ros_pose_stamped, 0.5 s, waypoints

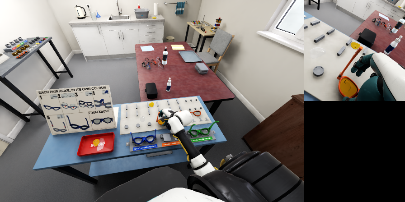R 441 -270 47, 14 24 -96, 98 -16 10, 54, tips 15 12 124, 24 81 125, 6 81 126, -10 40 66, -21 39 59. Base. Head -23 47. Camera 63 -35 714, 63 -26 -73, -39 -92 0
pose: {position: {x: 0.4408, y: -0.2702, z: 0.0473}, orientation: {x: -0.751, y: -0.645, z: -0.132, w: 0.047}}
gripper: {position: 0.0537}
thumb: {thumb_x: 0.0152, thumb_y: 0.0125, thumb_z: 0.1244}
index: {index_x: 0.0235, index_y: 0.0808, index_z: 0.1249}
middle: {middle_x: 0.0062, middle_y: 0.0815, middle_z: 0.1256}
ring: {ring_x: -0.0100, ring_y: 0.0401, ring_z: 0.0663}
little: {little_x: -0.0210, little_y: 0.0388, little_z: 0.0595}
base: {forward: 0.0000, left: 0.0000, turn_left: 0.000}
head: {pan: -0.400, tilt: 0.822}

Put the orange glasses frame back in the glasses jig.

pose: {position: {x: 0.4428, y: -0.2644, z: 0.0316}, orientation: {x: -0.760, y: -0.635, z: -0.133, w: 0.046}}
gripper: {position: 0.0539}
thumb: {thumb_x: 0.0148, thumb_y: 0.0124, thumb_z: 0.1245}
index: {index_x: 0.0236, index_y: 0.0806, index_z: 0.1252}
ring: {ring_x: -0.0101, ring_y: 0.0401, ring_z: 0.0656}
little: {little_x: -0.0215, little_y: 0.0388, little_z: 0.0595}
